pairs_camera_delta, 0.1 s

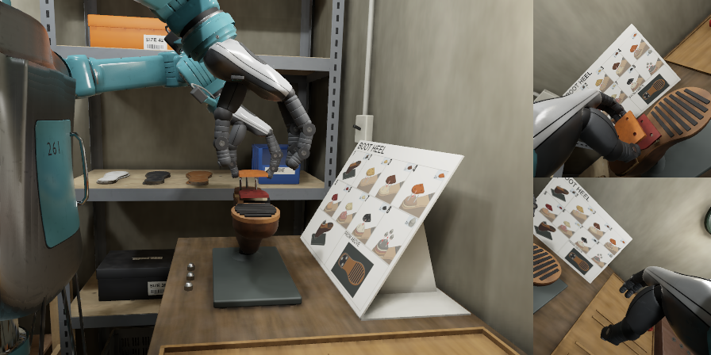R -10 -26 485, -2 99 15, 99 0 14, 69, tips 15 5 124, 21 89 126, 4 89 125. L -27 -13 784, -2 99 15, -99 0 -16, 52, tips 15 -12 124, 24 -79 126, 7 -79 125. Base. Camera 314, 2 -99 -15

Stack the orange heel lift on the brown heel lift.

R: position x=+0 y=+0 z=+0 thumb thumb_x=+1 thumb_y=+0 thumb_z=+0 index index_x=+0 index_y=+0 index_z=+0 middle middle_x=+0 middle_y=-1 middle_z=+0 | L: position x=-5 y=-7 z=+27 rotation rx=+0.0 ry=+0.3 rz=+0.5 grip=-15 thumb thumb_x=+1 thumb_y=-11 thumb_z=-1 index index_x=-1 index_y=+6 index_z=-1 middle middle_x=+0 middle_y=+5 middle_z=-1
